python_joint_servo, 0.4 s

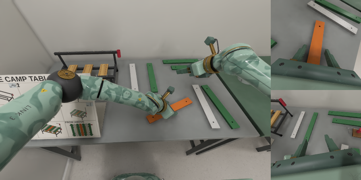R joints 50 59 -39 117 78 -75 -139, 560 -255 190, 63 31 -71, 44 -90 0, 59. L joints 85 -5 -116 82 47 -34 -116, 447 -204 22, 28 -64 -72, -92 -40 -1, 62. Torso joints 291. Base. Camera 161 -4 540, 63 -3 -78, -4 -100 0
right.servo_j([0.872, 1.022, -0.680, 2.045, 1.356, -1.303, -2.421])
right.gripper.move(0.059)
left.servo_j([1.488, -0.095, -2.026, 1.427, 0.826, -0.593, -2.022])
left.gripper.move(0.062)
torso.move(0.291)
base.move(0.000, 0.000, 0.000)

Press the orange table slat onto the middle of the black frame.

left.servo_j([1.477, -0.096, -2.029, 1.416, 0.816, -0.587, -2.024])
